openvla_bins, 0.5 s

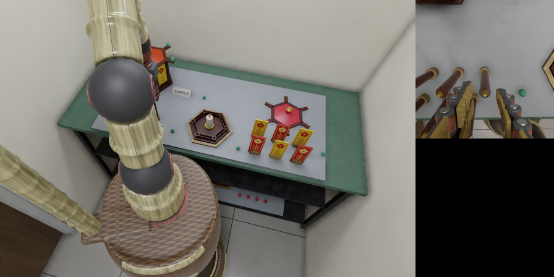R -245 -186 1131, -2 54 84, 98 19 -10, 32. Base. Camera 1039, 2 -54 -84

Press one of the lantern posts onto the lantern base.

128 145 154 130 129 127 44 128 128 128
